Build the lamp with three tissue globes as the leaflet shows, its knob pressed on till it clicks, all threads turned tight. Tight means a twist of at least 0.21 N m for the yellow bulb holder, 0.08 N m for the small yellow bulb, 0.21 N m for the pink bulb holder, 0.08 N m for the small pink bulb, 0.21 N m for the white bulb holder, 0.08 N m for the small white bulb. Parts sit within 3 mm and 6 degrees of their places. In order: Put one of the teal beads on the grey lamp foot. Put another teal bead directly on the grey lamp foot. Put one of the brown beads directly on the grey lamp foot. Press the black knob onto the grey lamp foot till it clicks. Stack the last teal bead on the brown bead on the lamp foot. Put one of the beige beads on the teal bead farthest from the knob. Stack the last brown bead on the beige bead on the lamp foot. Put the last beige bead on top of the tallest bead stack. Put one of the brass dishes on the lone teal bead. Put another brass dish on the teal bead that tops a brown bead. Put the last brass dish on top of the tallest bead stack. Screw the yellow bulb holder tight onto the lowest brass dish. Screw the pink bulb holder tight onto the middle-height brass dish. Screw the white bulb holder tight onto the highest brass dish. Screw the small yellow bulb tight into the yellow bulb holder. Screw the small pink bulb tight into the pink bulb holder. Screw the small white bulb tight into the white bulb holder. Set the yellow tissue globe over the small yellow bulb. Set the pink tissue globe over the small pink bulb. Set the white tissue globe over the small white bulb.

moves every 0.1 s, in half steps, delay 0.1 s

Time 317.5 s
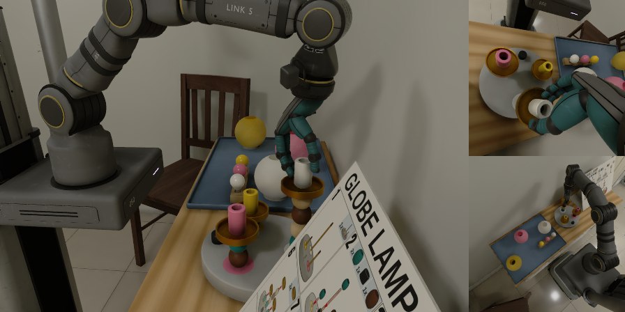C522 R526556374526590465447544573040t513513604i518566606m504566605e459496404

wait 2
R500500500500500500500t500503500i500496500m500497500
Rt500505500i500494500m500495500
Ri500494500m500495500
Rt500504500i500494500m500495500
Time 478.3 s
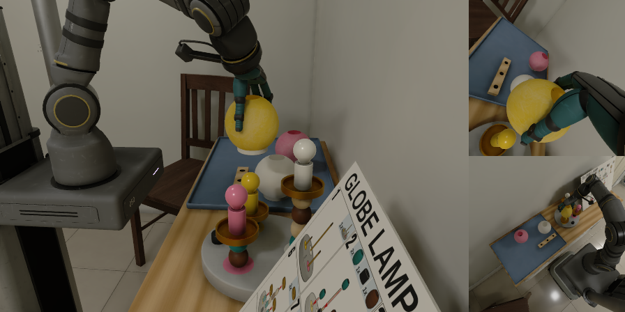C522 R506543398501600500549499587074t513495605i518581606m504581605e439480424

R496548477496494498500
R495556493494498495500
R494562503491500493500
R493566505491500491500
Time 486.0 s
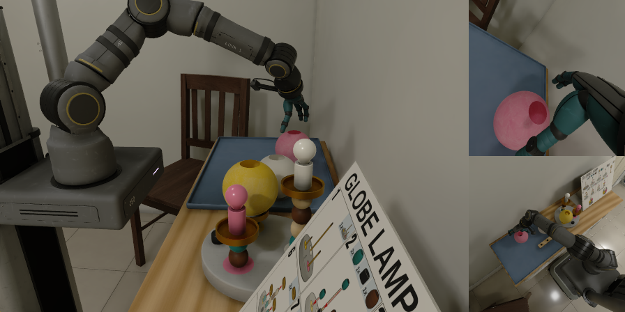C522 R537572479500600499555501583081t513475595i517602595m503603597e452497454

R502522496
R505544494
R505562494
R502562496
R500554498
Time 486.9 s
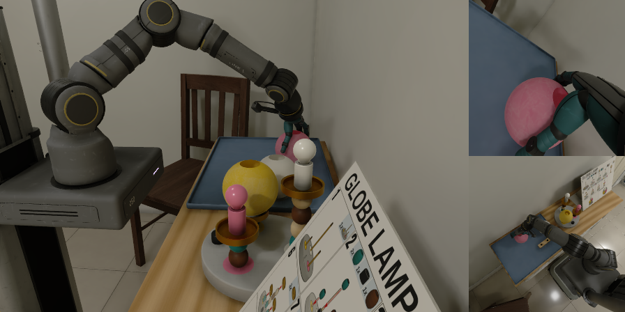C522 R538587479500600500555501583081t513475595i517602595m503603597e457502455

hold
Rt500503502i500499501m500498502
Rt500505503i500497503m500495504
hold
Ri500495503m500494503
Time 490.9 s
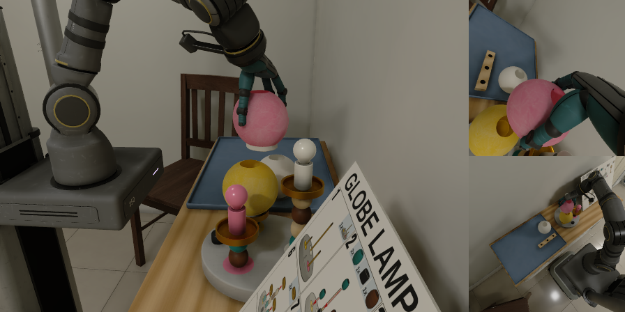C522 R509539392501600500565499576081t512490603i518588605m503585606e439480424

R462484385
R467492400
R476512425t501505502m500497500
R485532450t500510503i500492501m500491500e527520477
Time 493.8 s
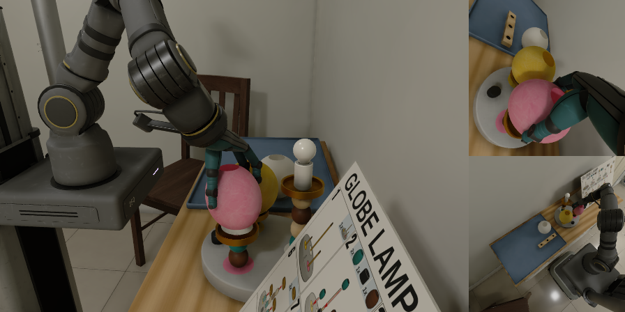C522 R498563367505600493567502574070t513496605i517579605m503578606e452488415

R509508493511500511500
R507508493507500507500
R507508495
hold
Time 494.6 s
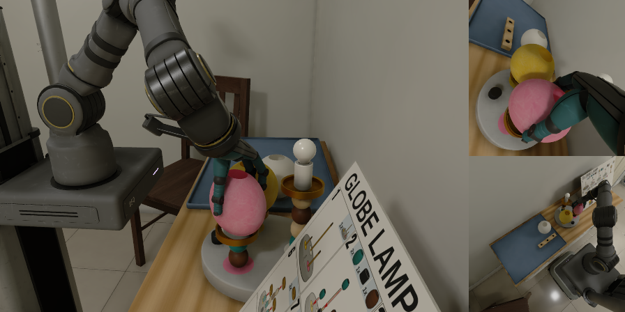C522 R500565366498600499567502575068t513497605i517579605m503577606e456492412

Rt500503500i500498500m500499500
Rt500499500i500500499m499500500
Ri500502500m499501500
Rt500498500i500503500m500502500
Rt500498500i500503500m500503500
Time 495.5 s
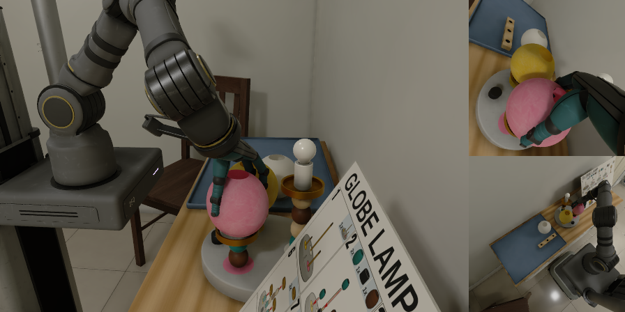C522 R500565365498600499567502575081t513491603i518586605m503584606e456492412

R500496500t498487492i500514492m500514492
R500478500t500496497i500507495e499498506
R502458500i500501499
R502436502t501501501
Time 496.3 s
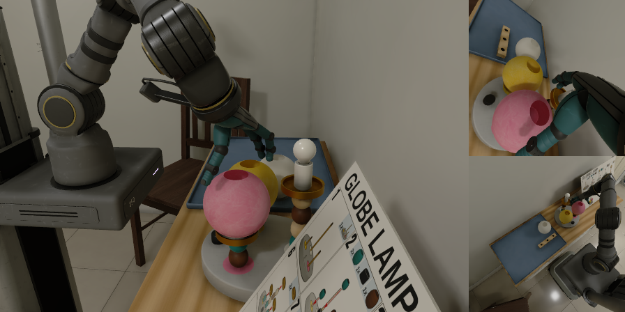C522 R501552367498600498567502575081t513475595i518603595m503604597e452488414

R530484592e467474547
R536500611502498500500
R537510619502496500500
R537520621502496498500
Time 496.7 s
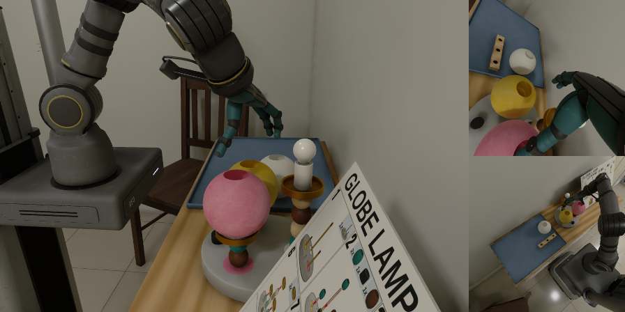C522 R505549382498600498566502575081t513475595i518603595m503604597e446483422

R537526621
R537532619502496498500e480492532
R538536617e491498531
R536542615500496498500e501504532
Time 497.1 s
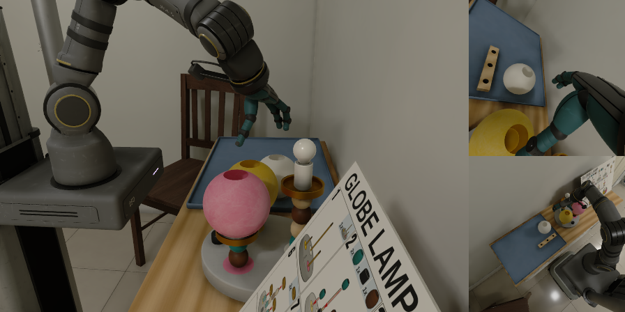C522 R513554406499600499565501576081t513475595i518603595m503604597e440481429

R536548613
R533554606500498498500
R530558596502498498500m500499500
R521562569
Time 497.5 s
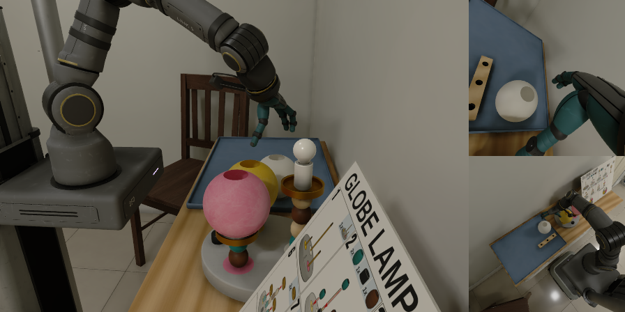C522 R519563426500600499563501577081t513475595i518603595m503604597e442482435

R512558540
R506540515
hold
hold
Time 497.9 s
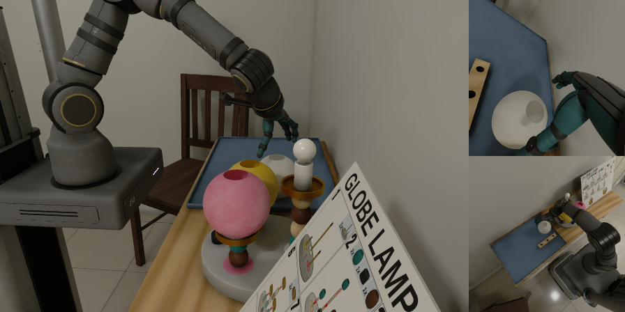C522 R521571433500600500563500578081t513475595i518603595m503603597e445485437

hold
hold
R500522500
R500544500e525518513
R500562498
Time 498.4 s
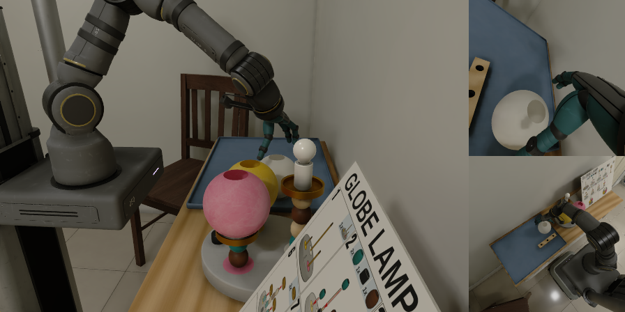C522 R522573433500600500563500578081t513475595i518603595m503603597e446485437

R500564498
R500554498
R498540498
R498524498
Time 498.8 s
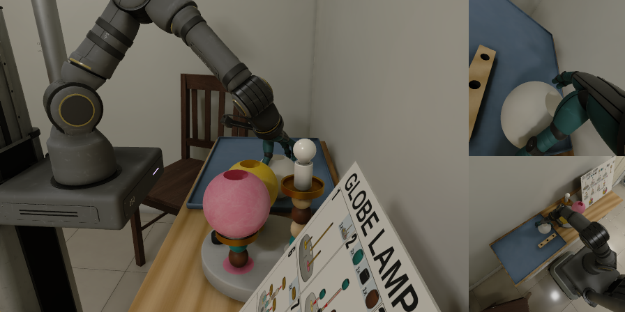C522 R522584433500600500563500578081t513475595i518603595m503603597e452490440

hold
hold
hold
Rt500503502i500498502m500498502
Rt500505503i500496503m500496503
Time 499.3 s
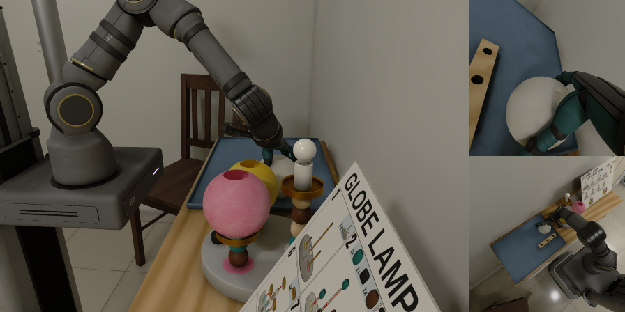C522 R521587433500600500563500578081t513476595i518603596m503603597e454491440

Ri500495503m500496503
Ri500494504m500495504
Rt500502501m500495503
Rt500502501i500495503m500495503
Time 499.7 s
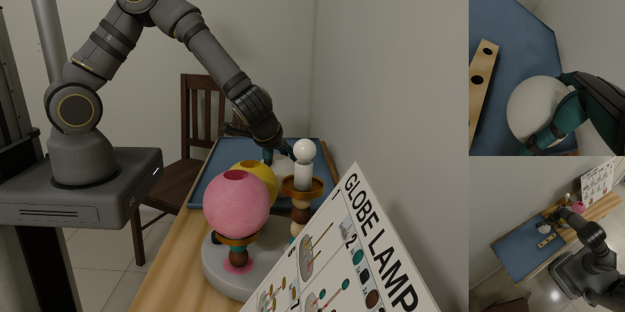C522 R521587433500600500563500578081t513480598i518597600m503598601e454491440

Rt500499500i500501499m500494503
Rt500497499
Rt500501500i500498501m501500500
Rt500506502i500494503m500500499
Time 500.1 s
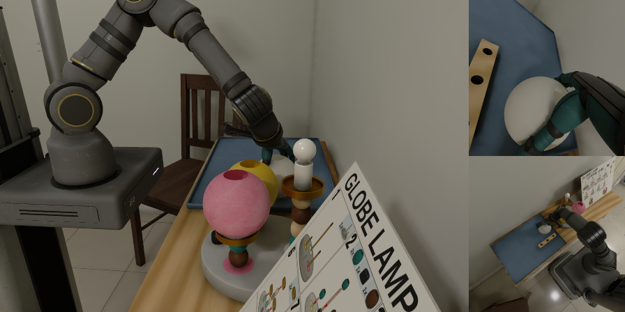C522 R521587433500600500563500578081t513479598i518597600m503593604e454491440

Rt500509503i500492503m500499499
Rt500506502m500497500
Rt500505502i500495502m500496501
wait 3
R502480498
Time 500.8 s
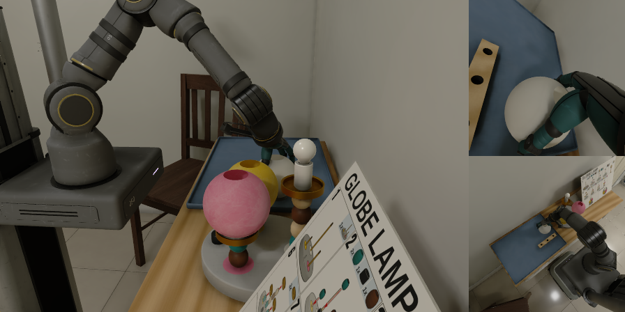C522 R521587433500600500563500578081t513485601i518592602m503592603e454491440

R502458496500502500500
R502428484500508500500t500503501i500495502m501496501
R501410470500512500500
R503398454500518500500e452466483
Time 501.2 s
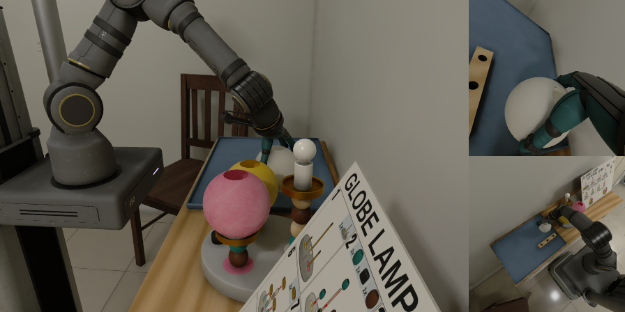C522 R522578432500600500565500576081t513486601i518591603m504591604e450488439

R507392440500520500500t499504501i500495502m500497501e456472481
R508394428500524500500
R507398420500524500500
R507402414500526500500
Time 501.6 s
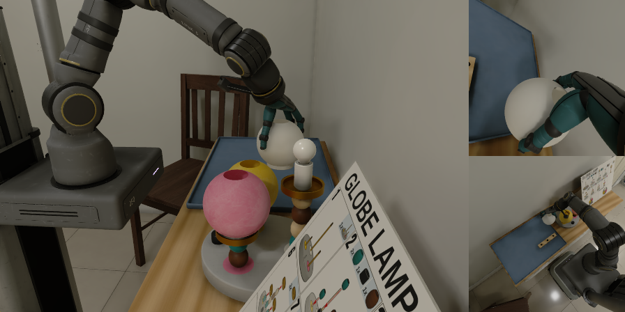C522 R523557419501600500576500566081t513487601i518590604m504590604e440481433

R508404410500526502500
R508408408500526502500m500497501
R508412406500526500500t500504502i500495502m500496502
R509414402500524500500e523510488
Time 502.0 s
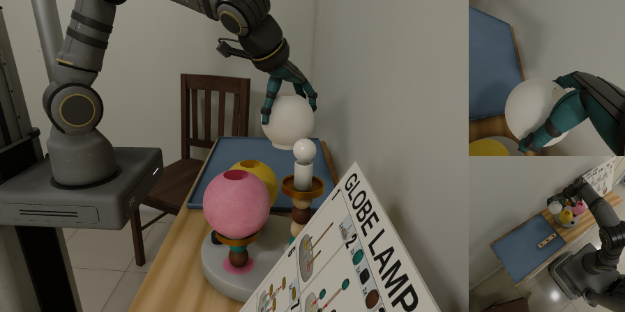C522 R524540403500600500585500553081t512487601i518589604m504588605e439480430

R511418401500524500500e536516486
R511424399500522500500t500507502e545520479
R509430400500520500500t500508503i499495502m499496500e546522467
R508444410e545524461
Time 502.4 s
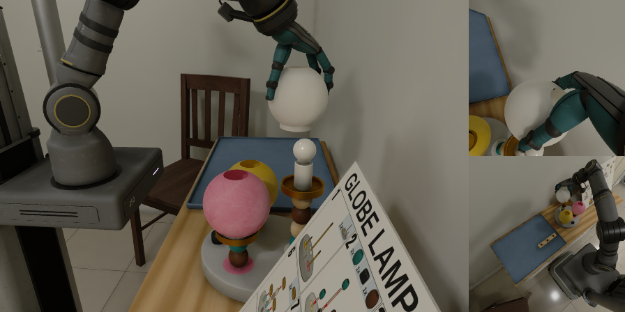C522 R526526386500600500592500540081t513487602i518588604m504587606e447484426

R506464426500506500500e539524460
R506494446
R504522464
R502542484496502500500
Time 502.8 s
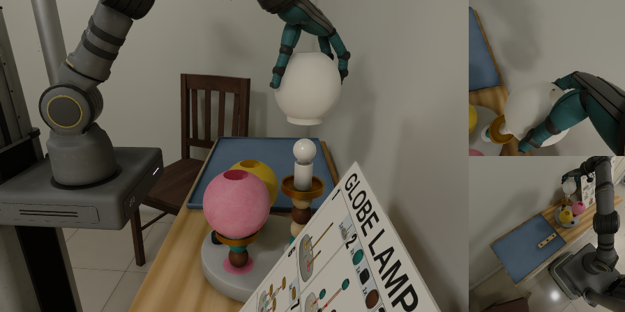C522 R527523375500600500593500538081t512487602i517587605m503585606e452487420

R500554498492502499500
R497562508488500499500
R497566510486500496500
R497566508482500496500e487492529
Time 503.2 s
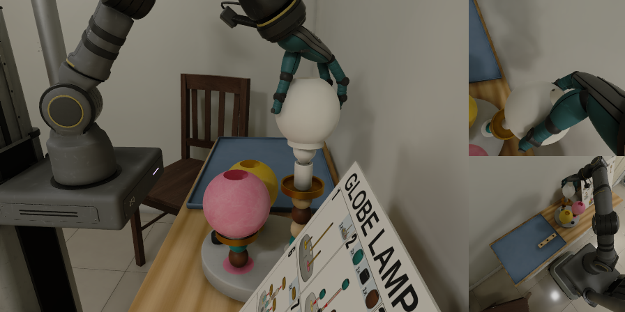C522 R526534375501600494593501537081t512488603i517586605m503585606e451486423

R500560504481500494500e489494527
R500550504483500494500
R500538502487500495500
R500522500
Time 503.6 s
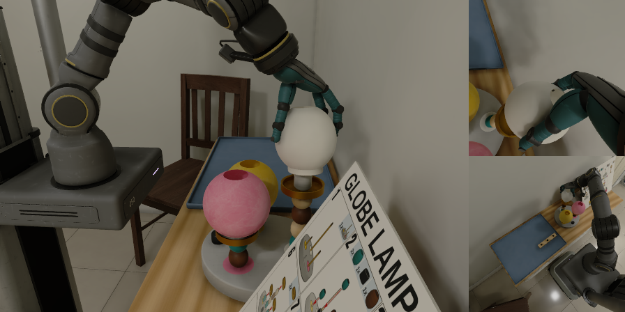C522 R526543375504599485593502537081t512489603i517585606m503584606e449485427

R500510500t500508502i500496501m501498500
hold
hold
hold
R500504498
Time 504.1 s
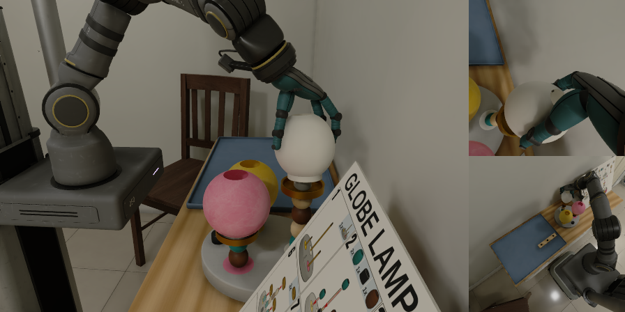C522 R526545375505598483593502537079t512491604i517583606m504583606e449485428

R498510498
R498512500t500509502i500494500m500497499
R498508504
R497504506
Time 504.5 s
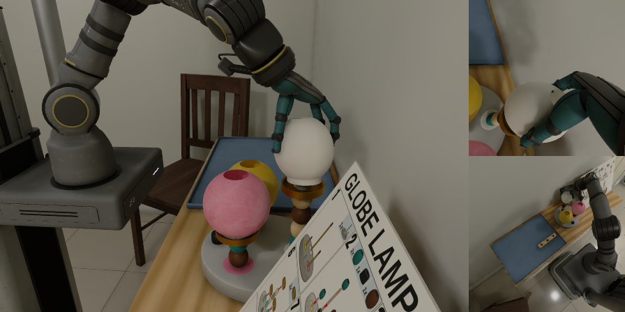C522 R526547375505598483593502537077t512492604i517581607m504581605e449485427

R497502506t500508502i500497499m500498500
R497502506502500502500
R500500504506500503500
R500500498511500505500t500507502i500497500m500495501
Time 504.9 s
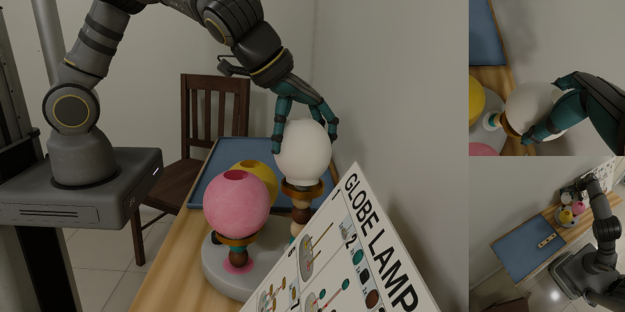C522 R525547377504599484593502537073t512495605i517580606m504581605e448485428

R503502492515500506500
R503504488519500506500
R505504487519500506500
R505506487517500506500
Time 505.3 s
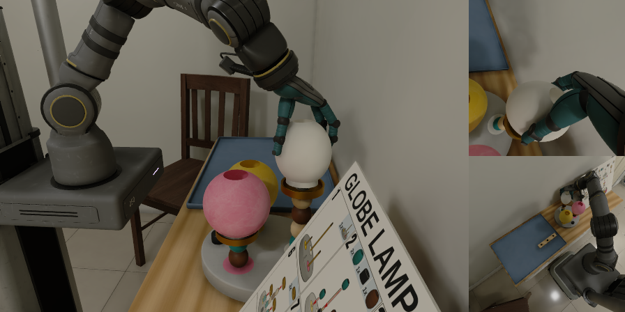C522 R526548376501600493593502537072t512495605i518580606m504580606e451487425

R505508489515500506500
R503508490
R503508492
hold
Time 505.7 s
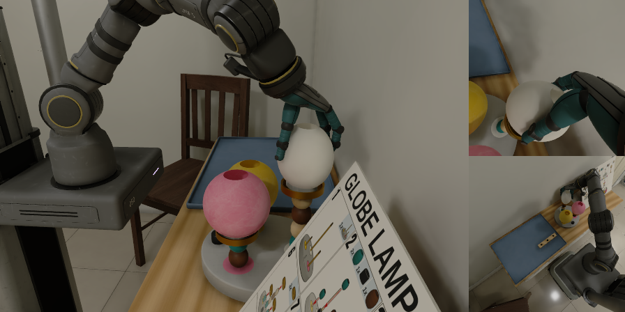C522 R527549374498600501593502537071t512496605i517579606m504580606e456490421

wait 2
Rt500504501m500498500
Rt500501500i500499500m500499500
Rt500499500i500501500m500501500
Rt500498500i500502500m500502500
Rt500498499i500503500m500503500
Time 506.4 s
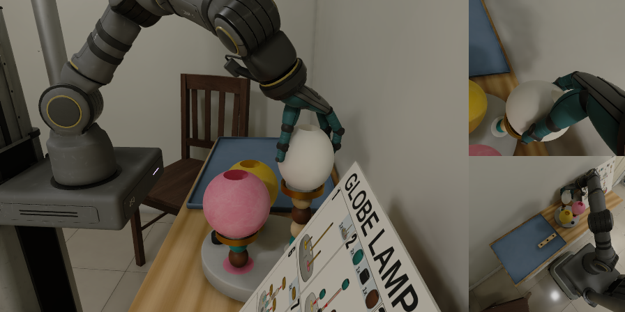C522 R527549374498600501593502537071t512495605i517579606m504580606e456490421

Rt500498499i500503500m500503500
Rt500494498i500507499m500507500
Rt500486494i500513495m500513496
Rt501480488i500519489m500516492
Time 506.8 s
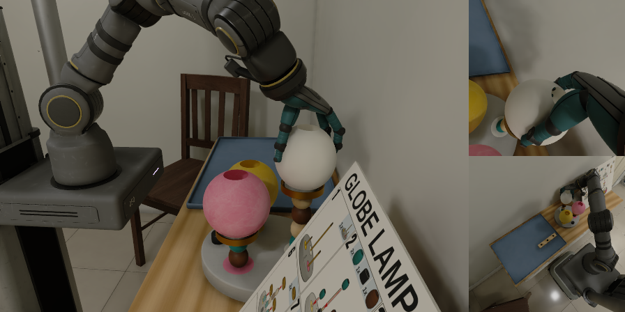C522 R527549374498600501593502537081t512492604i518585605m504584606e456490421

R500496498t502483489i500518489m500514492
R500482498t499493494i500510492m500511493
R500462498t499500499i500503497m500506496
R502438500t499502501
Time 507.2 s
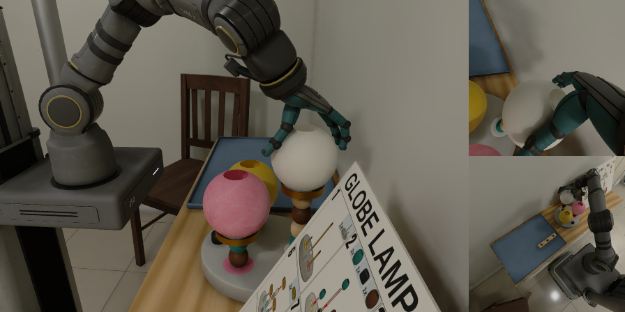C522 R527548374498600501593502537081t513473593i518605594m504603597e456490421

R500422498e492494499
R488416499500504500500
R472420499500506502500
R450428499500508500500
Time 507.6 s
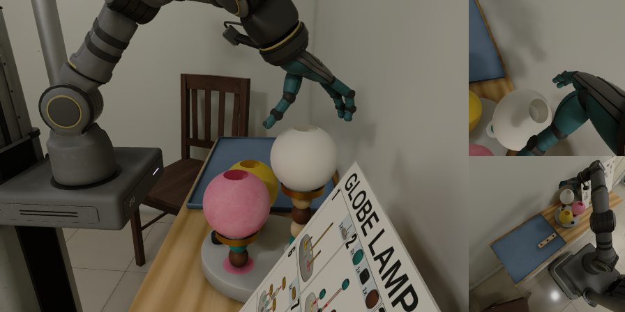C522 R526534374498600501593502536081t513474594i518604594m503605596e453487421

R434440497500508500500
R434458497
R444472496
R468486497
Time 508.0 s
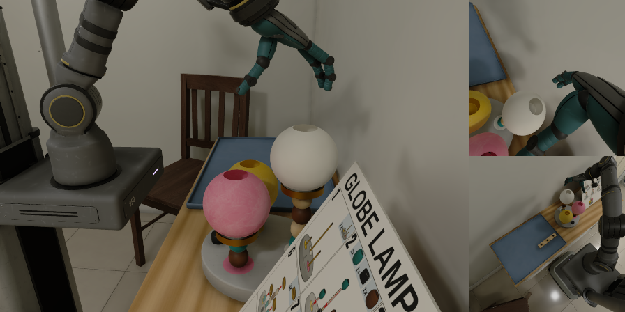C522 R515524373498600501595502532081t513474594i518604594m503605596e442481422

R486494498
hold
R500500500
hold
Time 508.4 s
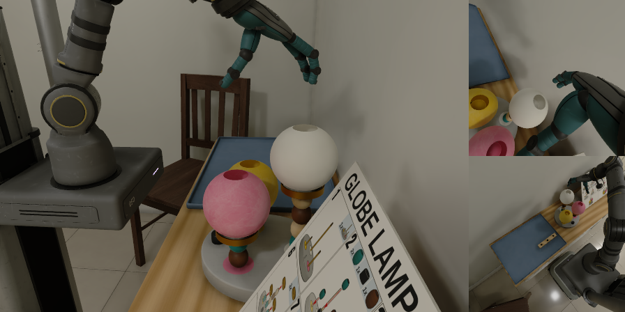C522 R512523373498600501595502532081t513474594i518604594m503605596e441481422

hold
hold
hold
hold
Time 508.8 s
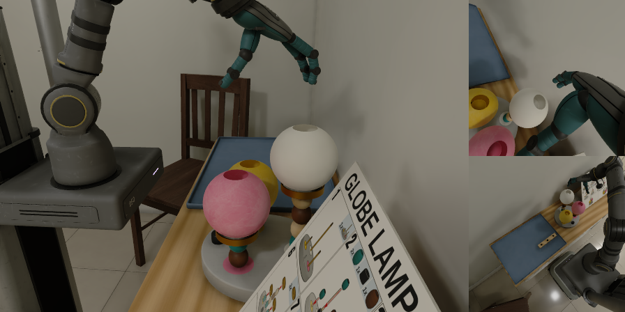C522 R512523373498600501595502532081t513474594i518604594m503605596e441481422

hold
hold
hold
hold
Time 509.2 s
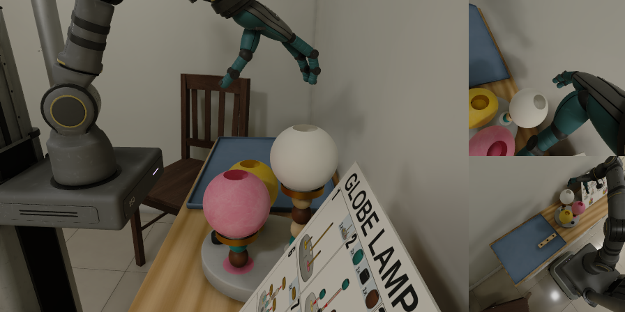C522 R512523373498600501595502532081t513474594i518604594m503605596e441481422

done
